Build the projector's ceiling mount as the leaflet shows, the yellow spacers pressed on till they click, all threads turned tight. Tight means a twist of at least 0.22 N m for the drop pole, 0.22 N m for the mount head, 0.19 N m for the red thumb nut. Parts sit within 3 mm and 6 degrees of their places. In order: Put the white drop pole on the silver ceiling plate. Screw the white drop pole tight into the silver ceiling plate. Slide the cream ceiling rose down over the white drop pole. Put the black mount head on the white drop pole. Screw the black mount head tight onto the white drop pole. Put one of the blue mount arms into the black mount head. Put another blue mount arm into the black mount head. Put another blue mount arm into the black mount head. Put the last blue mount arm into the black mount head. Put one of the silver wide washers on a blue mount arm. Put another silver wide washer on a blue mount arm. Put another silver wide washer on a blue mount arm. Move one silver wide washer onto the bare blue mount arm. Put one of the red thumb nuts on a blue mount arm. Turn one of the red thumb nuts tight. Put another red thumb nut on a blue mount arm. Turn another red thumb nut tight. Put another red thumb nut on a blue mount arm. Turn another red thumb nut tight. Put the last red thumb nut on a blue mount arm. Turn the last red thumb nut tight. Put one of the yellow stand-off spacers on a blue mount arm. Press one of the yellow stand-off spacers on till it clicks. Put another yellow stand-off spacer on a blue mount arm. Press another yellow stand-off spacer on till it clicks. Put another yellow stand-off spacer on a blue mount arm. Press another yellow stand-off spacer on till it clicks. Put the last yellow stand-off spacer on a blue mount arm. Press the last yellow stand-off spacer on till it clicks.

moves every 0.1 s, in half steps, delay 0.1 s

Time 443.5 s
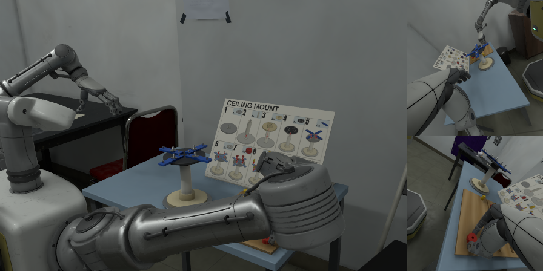C518 R536646481500600500450500587008t516533634i517567635m507548574r489544566e533570379 L398594608500600500407500537104t506535618i525364618m507363618r488362614e315577570

R498480500t501514496m500500497r500501497
R494462503500496500500t501514496m500500497r500501497
R478440516500488500500t501514496m500500497e496476518
R463428531500478500500t501514496m500501498r500501498
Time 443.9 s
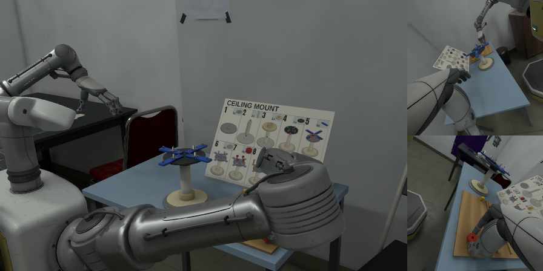C518 R536643481500600500450500586009t516533634i517567635m507548570r489545562e532569379 L398594608500600500407500537104t506535618i525364618m507363618r488362614e315577570

R448418546500466498500t501514496r500501499
R439414553500458500500t501514496
R433412556500450500500t501514496
R431414558500446500500t501514496e503462601
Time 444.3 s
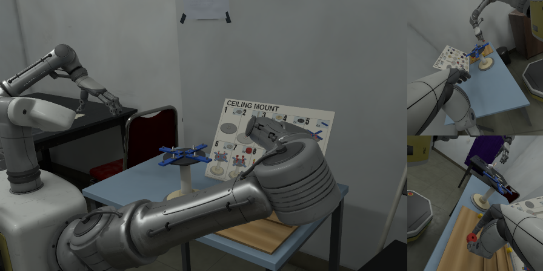C518 R526627490501600500432501573009t516533634i517567635m507549568r489546560e533563388 L398594608500600500407500537104t506535618i525364618m507363618r488362614e315578570

R428420562500442500500t501514496e500462610
R426424564500440500500t501514496e495468620
R422434567500438500500t501514496e499490626
R420442569500438500500t501514496e504516635
